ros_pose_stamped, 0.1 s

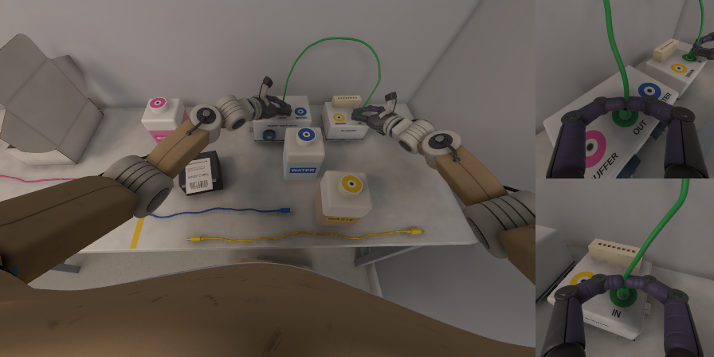R 672 -258 912, 85 35 -39, 39 -92 1, 0, tips 0 -9 129, 0 7 131. L 636 9 945, 73 -54 -42, -60 -80 0, 0, tips 0 8 129, 0 -6 130. Base. Head 6 60. Camera 77 7 1410, 50 5 -87, 10 -100 0
right_pose: {position: {x: 0.6720, y: -0.2576, z: 0.9118}, orientation: {x: -0.815, y: -0.168, z: -0.544, w: 0.105}}
right_gripper: {position: 0.0000}
right_thumb: {thumb_x: 0.0000, thumb_y: -0.0085, thumb_z: 0.1292}
right_index: {index_x: 0.0000, index_y: 0.0068, index_z: 0.1305}
left_pose: {position: {x: 0.6355, y: 0.0092, z: 0.9453}, orientation: {x: 0.800, y: -0.268, z: 0.510, w: 0.169}}
left_gripper: {position: 0.0000}
left_thumb: {thumb_x: 0.0000, thumb_y: 0.0084, thumb_z: 0.1289}
left_index: {index_x: 0.0000, index_y: -0.0062, index_z: 0.1295}
base: {forward: 0.0000, left: 0.0000, turn_left: 0.000}
head: {pan: 0.099, tilt: 1.049}

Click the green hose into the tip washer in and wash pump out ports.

right_pose: {position: {x: 0.6682, y: -0.2586, z: 0.8984}, orientation: {x: -0.820, y: -0.169, z: -0.536, w: 0.104}}
right_thumb: {thumb_x: 0.0000, thumb_y: 0.0092, thumb_z: 0.1167}
right_index: {index_x: 0.0000, index_y: -0.0213, index_z: 0.1079}
left_pose: {position: {x: 0.6321, y: 0.0129, z: 0.9200}, orientation: {x: 0.807, y: -0.269, z: 0.499, w: 0.166}}
left_thumb: {thumb_x: 0.0000, thumb_y: -0.0093, thumb_z: 0.1166}
left_index: {index_x: 0.0000, index_y: 0.0203, index_z: 0.1083}
base: {forward: 0.0000, left: -0.0003, turn_left: 0.000}
head: {pan: 0.099, tilt: 1.047}
